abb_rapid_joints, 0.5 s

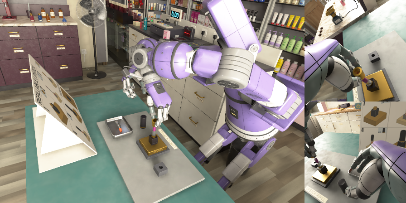R joints 124 83 -83 118 118 -45 29, 468 -189 144, -16 69 -71, 97 23 1, 42, tips 15 18 124, 24 75 126, 6 76 125, -10 40 66. L joints 154 -2 -113 74 117 -114 164, 494 12 144, 0 0 -100, 16 -99 0, 4, tips 15 -37 123, 25 -65 126, 6 -48 120, -10 -43 56. Torso joints 325. Base. Camera 802 490 566, -44 -73 -52, -88 47 8
T_ROB_R: MoveAbsJ [124.0,83.1,-82.9,118.2,118.3,-45.5,28.9], vmax, fine, tool0;
T_ROB_R: g_MoveTo 41.9;
T_ROB_R: Set_thumb [14.6,18.4,124.2];
T_ROB_R: Set_index [23.8,74.9,125.6];
T_ROB_R: Set_middle [5.9,75.6,125.3];
T_ROB_R: Set_ring [-9.9,40.2,65.8];
T_ROB_L: MoveAbsJ [154.1,-1.7,-113.4,74.3,117.1,-114.1,163.6], vmax, fine, tool0;
T_ROB_L: g_MoveTo 4.4;
T_ROB_L: Set_thumb [14.6,-37.1,122.7];
T_ROB_L: Set_index [25.2,-65.1,125.7];
T_ROB_L: Set_middle [5.5,-47.9,119.9];
T_ROB_L: Set_ring [-10.0,-43.0,55.6];
Set_torso [325.3];
Set_base [0.0,0.0,0.0];

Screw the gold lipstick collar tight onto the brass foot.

T_ROB_R: MoveAbsJ [124.2,83.0,-82.8,118.2,118.2,-45.7,29.2], vmax, fine, tool0;
T_ROB_R: g_MoveTo 41.4;
T_ROB_R: Set_thumb [14.7,18.1,124.2];
T_ROB_R: Set_middle [5.9,75.7,125.3];
T_ROB_L: MoveAbsJ [160.2,-7.0,-122.7,82.6,119.1,-103.3,172.5], vmax, fine, tool0;
T_ROB_L: g_MoveTo 0.0;
T_ROB_L: Set_thumb [18.6,-48.9,118.6];
T_ROB_L: Set_index [21.5,-46.8,119.2];
T_ROB_L: Set_middle [5.6,-50.2,120.6];
T_ROB_L: Set_ring [-10.0,-42.4,56.1];
Set_torso [324.1];
